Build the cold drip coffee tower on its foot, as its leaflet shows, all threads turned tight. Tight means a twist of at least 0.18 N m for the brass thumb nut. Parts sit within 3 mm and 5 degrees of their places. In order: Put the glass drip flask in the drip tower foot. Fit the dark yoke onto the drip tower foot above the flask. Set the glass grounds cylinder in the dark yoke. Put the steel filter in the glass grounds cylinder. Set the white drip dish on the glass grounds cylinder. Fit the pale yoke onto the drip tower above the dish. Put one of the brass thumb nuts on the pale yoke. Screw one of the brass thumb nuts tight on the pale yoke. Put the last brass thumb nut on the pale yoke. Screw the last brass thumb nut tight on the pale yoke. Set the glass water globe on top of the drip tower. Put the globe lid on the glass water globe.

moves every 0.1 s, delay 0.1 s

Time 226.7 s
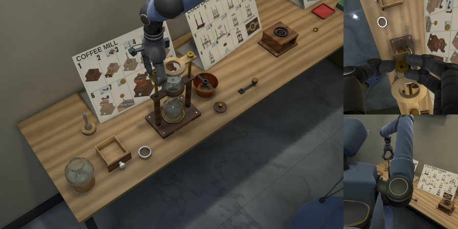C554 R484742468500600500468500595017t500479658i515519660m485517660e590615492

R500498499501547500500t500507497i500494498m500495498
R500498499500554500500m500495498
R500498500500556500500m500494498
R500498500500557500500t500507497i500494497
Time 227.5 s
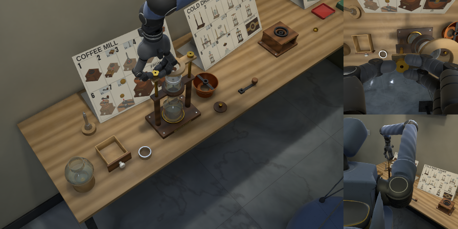C554 R483742469500600500594500533012t500481658i515516660m485515660e586632503

R501498500500554500500
R502498500500554500500
R502498500500554500500e495517500
R502498500500553500500
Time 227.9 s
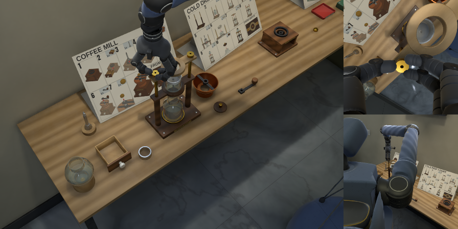C554 R483742469500600500594500467012t500481658i515516660m485515660e586638506

R502498499500552500500
R502498499500551499500
R502498499500550499500e496514497
R502498499500549500500e498508499
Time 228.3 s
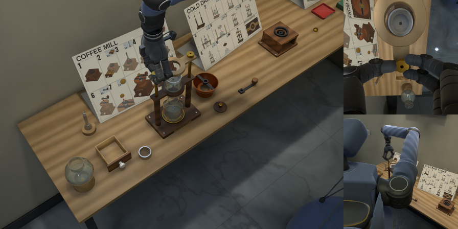C554 R483742469500600500545500411012t500481658i515516660m485515660e585643508

R503498499500548500500e499504499
R503498499500549500500e498503497
R502498498500549500500e497503495
R502498498500550500500e497503495
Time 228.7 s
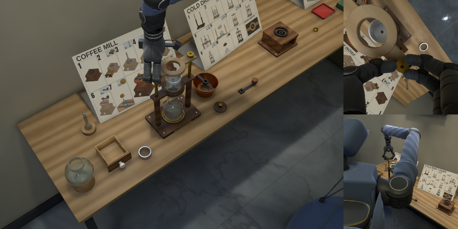C554 R484742469500600500477500403012t500481658i515516660m485516660e585644509

R502498498500549500500e498503496
R502498498500549500500e497505496
R501498498500549500500e498504496
R501498498500550500500e498504496
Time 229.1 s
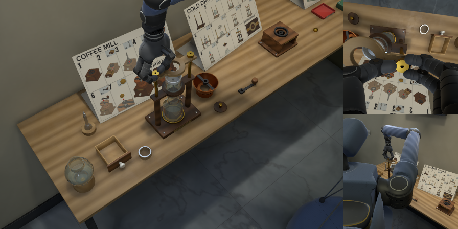C554 R484742469500600500419500442012t500481658i515516660m485516660e585645509

R501498497500550500500e497503494
R501498498500548500500e497502494
R501498498500544500500e499494493
R501498498500539500500e500488491
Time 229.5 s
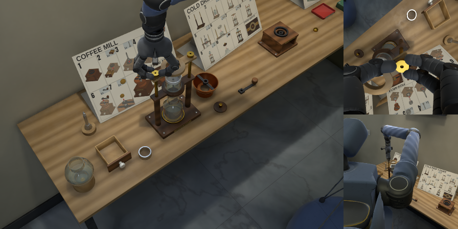C554 R484742469500600500401500517012t500481658i515516660m485515660e585643508

R500497498500533500500e501485490
R500497498500527500500e501488491
R501498498500516500500
R501498499500506500500
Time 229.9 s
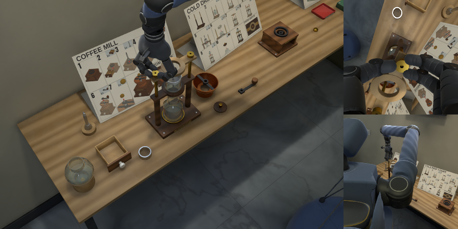C554 R484742469500600500417500555012t500481658i515516660m485515660e586638506

hold
hold
R501497499500497500500t500503499i500497499m500497499
R501497499500493500500t500499500i500499500m500499500
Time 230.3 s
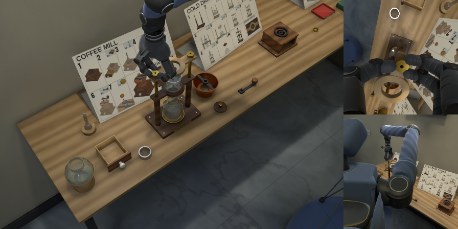C554 R484742469500600500420500560012t500481658i515516660m485515660e586638506

R501497499500489500500t500499500i500501500m500502500e499498495
R501497499500484500500t500498500i500503500m500503500
R502497499500474500500t500497499i500504499m500504499
R502499499500465500500t500496500i500505500m500507500e500493493
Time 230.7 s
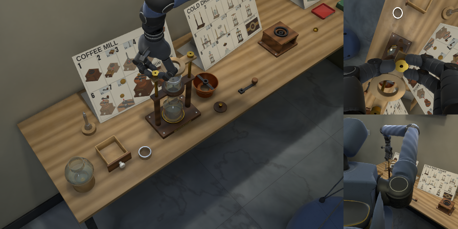C554 R484741469500600500410500543017t500478659i515518660m485517660e586635505

R502499499500456501500t500496500m500505500
R501498499500450501500t500499500
R501498499500446500500e500487487
R501498499500445500500
